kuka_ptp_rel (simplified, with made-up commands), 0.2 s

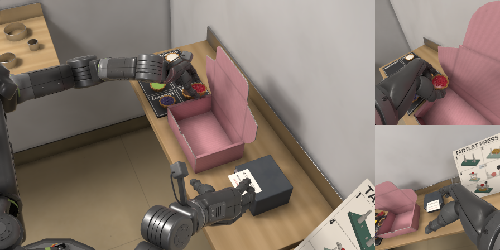R joints 78 78 -45 118 -102 53 -93, 532 -271 211, 34 74 -57, 91 -42 0, 96, tips 15 -12 123, 21 106 124, 4 106 125, -13 107 122, -28 104 102. L joints 81 22 -54 93 21 -107 113, 656 135 108, 49 -26 -83, -48 -88 0, 26, tips 15 -17 124, 15 -73 125, 6 -44 67, -10 -41 59, -22 -41 53. Torso joints 184. Base. Camera 252 -736 985, 27 62 -74, 92 -39 1

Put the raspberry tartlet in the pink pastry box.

R: PTP_REL {A1 -0.05, A2 -0.02, A3 -0.04, A4 0.03, A5 -0.08, A6 -0.03, A7 0.05}
L: PTP_REL {A1 2.09, A2 -6.77, A3 -2.64, A4 -5.15, A5 -1.41, A6 -0.79, A7 2.57}
L: GRIP(10.6)
L: SET_thumb({thumb_x -1.1, thumb_y -1.1, thumb_z -0.5})
L: SET_index({index_x 0.5, index_y 1.4, index_z -0.4})
